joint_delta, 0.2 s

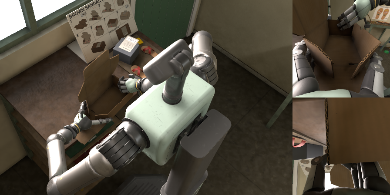R joints 55 57 -120 128 54 -62 -32, 481 -212 907, 79 2 -61, 0 100 3, 5, tips 0 -11 143, 23 10 145, 0 12 148, -23 -17 133. L joints 23 35 -53 83 -40 32 108, 458 -13 877, 6 -99 -15, -100 -7 1, 126, tips 0 85 139, 23 -84 140, 0 -80 143, -23 -78 144. Torso joints 815. Base. Camera -274 608 2348, 34 -47 -81, -74 -67 8

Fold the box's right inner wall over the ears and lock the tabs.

R504504498506482500490501t500499500i500501500m500501500r500501500 L502508502513497484507500t500501499i500499499m500499500r500498499 B500500500
